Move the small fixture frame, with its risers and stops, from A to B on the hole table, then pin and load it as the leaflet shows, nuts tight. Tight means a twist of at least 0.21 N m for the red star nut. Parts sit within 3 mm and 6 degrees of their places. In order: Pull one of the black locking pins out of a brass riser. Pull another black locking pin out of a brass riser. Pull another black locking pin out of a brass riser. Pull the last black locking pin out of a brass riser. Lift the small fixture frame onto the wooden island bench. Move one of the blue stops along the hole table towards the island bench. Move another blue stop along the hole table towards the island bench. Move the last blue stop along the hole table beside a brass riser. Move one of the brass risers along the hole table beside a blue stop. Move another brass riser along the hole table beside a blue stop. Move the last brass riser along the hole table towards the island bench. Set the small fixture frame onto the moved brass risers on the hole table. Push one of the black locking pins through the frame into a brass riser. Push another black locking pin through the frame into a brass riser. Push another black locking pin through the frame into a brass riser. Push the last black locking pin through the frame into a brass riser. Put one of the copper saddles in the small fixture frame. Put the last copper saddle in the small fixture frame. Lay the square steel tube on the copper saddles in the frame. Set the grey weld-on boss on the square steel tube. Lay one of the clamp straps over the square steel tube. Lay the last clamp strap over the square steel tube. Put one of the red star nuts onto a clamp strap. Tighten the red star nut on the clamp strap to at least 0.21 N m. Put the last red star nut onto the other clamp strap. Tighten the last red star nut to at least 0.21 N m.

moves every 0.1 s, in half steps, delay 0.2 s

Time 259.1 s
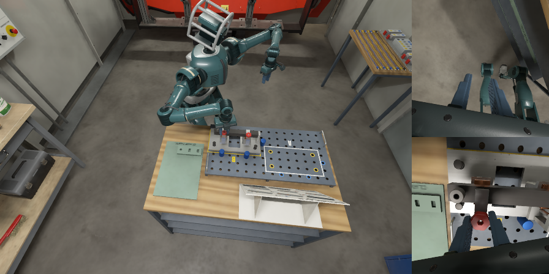C555 R522725417500600499600500501028e448682415 L597719523501600500424501435030e615671595

R500502500500608500500
R500502500500608500500
R500502500500608500500
R500502500500608500500e498494501
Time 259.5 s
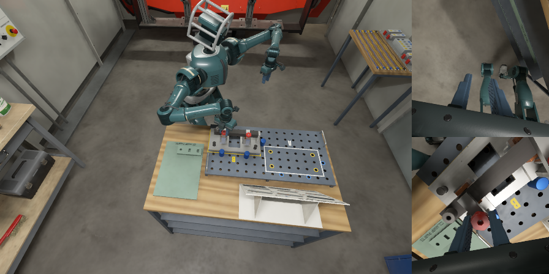C555 R522725417500600499578499437028e448681415 L597719523501600500424501435030e615671596

R500502500500608500500
R500502500500608500500
R500502500500610500500
R500502500500610500500e498494501
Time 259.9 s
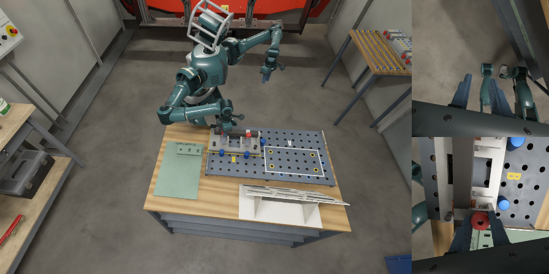C555 R522725417500600499502499400028e448680416 L597719523501600500424501435030e615671595

R500502500500608500500
R500502500500606500500
R500502500500608500500
R500502500500610500500e498494501
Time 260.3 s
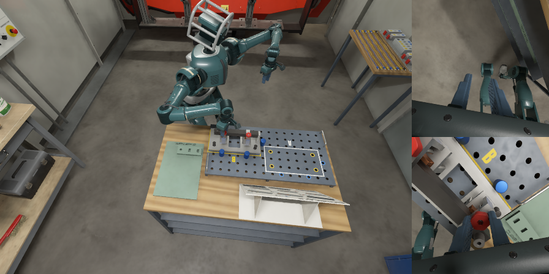C555 R522725417500600500439500421028e448680416 L597719523501600500424501435030e615671595

R500502500500608500500
R500502500500610500500
R500502500500608500500
R500502500500608500500e501494502
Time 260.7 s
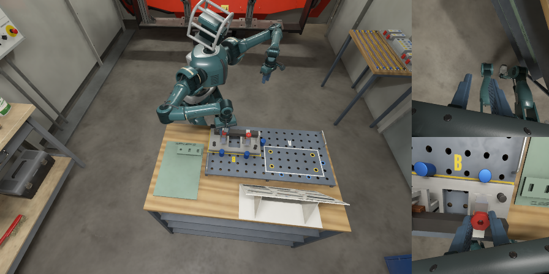C555 R522725417500600500401500487028e447679416 L597719523501600500424501435030e615671595

R500502500500608500500
R500502500500608500500
R500500500500608500500
R500500500500602500500e501494502
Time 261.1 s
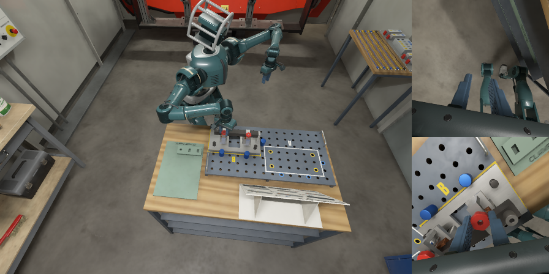C555 R522725417501600500420501560028e447678416 L597719523501600500424501435030e615671595

R500500500500566500500
hold
R500500500500504500500
hold
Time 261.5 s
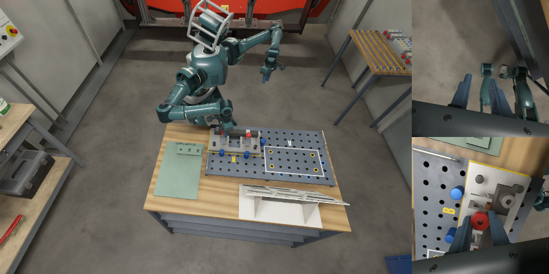C555 R522725417501600500466501594028e447677416 L597719523501600500424501435030e615671596

R500500500500492500510
R500500500500454500507
R500500500500412500500
R500500500500390500500e500500500
